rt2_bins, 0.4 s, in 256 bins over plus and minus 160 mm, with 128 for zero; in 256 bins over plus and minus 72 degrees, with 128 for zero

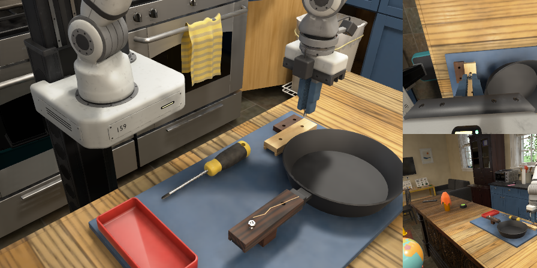R 562 151 81, 1 -1 -100, 100 -8 1, 10. Camera 896 -503 508, -57 59 -58, 72 70 0

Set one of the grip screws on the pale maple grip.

0 129 123 117 128 128 128 240
